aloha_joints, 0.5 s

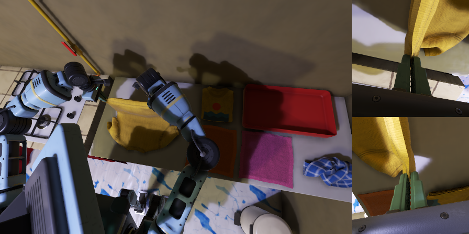R joints 131 25 -92 75 99 -96 -40, 597 -154 214, 1 -1 -100, 100 0 1, 4. L joints 132 24 -93 74 100 -95 -39, 598 143 214, 1 1 -100, -100 -1 -1, 4. Torso joints 373. Base. Camera 302 -351 898, 33 16 -93, 17 -98 -11
[2.303, 0.415, -1.628, 1.300, 1.739, -1.654, -0.677, 0.04, 2.289, 0.444, -1.603, 1.316, 1.721, -1.672, -0.696, 0.04, 0.373, 0.000, 0.000, 0.000]

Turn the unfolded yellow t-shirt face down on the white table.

[2.256, 0.361, -1.636, 1.171, 1.713, -1.636, -0.752, 0.03, 2.245, 0.393, -1.614, 1.197, 1.690, -1.648, -0.769, 0.04, 0.373, 0.000, 0.000, 0.000]
